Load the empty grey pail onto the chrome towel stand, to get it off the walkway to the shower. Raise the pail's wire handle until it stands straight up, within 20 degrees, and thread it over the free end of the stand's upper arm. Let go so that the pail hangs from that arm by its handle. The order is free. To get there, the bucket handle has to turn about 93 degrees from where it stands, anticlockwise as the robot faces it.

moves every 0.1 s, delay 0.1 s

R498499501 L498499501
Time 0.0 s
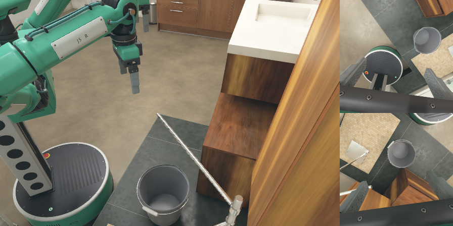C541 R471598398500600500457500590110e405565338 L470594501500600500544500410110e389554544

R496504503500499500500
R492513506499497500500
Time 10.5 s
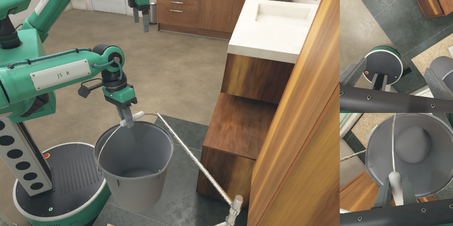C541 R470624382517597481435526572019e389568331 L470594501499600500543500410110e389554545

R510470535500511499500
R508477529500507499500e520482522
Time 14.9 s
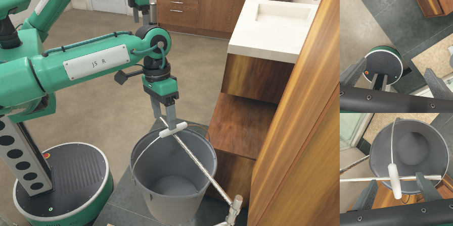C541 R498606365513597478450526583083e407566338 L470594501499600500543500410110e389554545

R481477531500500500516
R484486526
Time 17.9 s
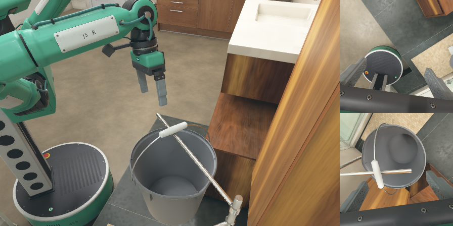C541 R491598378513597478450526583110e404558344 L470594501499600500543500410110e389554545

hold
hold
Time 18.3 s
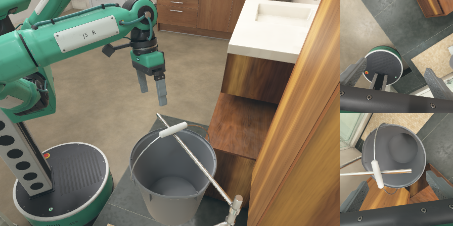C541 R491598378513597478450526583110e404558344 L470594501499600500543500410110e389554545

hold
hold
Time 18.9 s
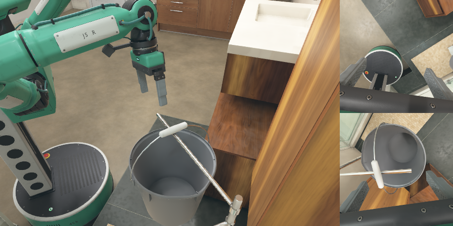C541 R491598378513597478450526583110e404558344 L470594501499600500543500410110e389554545

hold
hold
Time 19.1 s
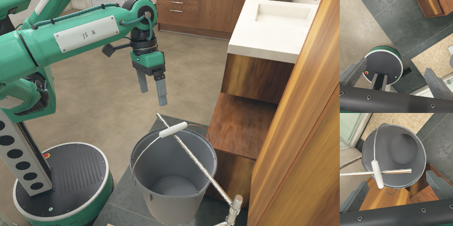C541 R491598378513597478450526583110e404558344 L470594501499600500543500410110e389554545

hold
hold
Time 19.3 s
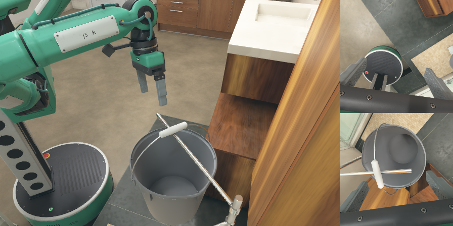C541 R491598378513597478450526583110e404558344 L470594501499600500543500410110e389554545

done
